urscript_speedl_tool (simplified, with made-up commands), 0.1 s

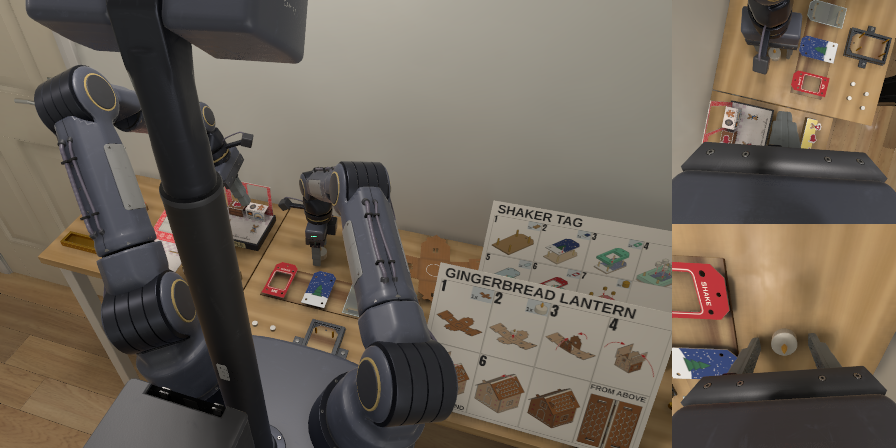R -43 955 924, 0 100 0, 16 0 99, 69. L -218 773 916, 37 93 -6, -15 0 -99, 0. Base. Camera 974, 0 68 73, 100 0 0

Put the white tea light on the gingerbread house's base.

right: speedl(in_tool([0.001, -0.007, 0.005, 0.04, -0.03, 0.00]), a=5)
right: rq_move(181)
left: speedl(in_tool([0.000, 0.000, 0.000, 0.00, 0.00, 0.00]), a=5)
left: rq_move(255)
set_base([0.000, 0.000, 0.00])
